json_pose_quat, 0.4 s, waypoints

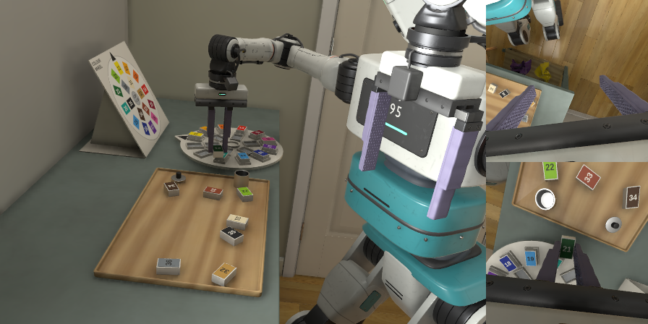R 332 -402 79, 0 1 -100, 97 -25 0, 26. L 320 222 285, 0 0 -100, 0 100 0, 128. Base. Camera 760 633 551, -40 -82 -41, -91 40 8
{"right": {"position": [0.332, -0.402, 0.079], "rotation": [0.003, -0.791, -0.612, -0.001], "gripper": 0.026}, "left": {"position": [0.320, 0.222, 0.285], "rotation": [0.000, 0.000, 1.000, -0.002], "gripper": 0.128}, "base": [0.000, 0.000, 0.000]}

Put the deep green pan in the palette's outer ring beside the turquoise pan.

{"right": {"position": [0.331, -0.463, 0.078], "rotation": [0.001, -0.921, -0.390, 0.000], "gripper": 0.022}}
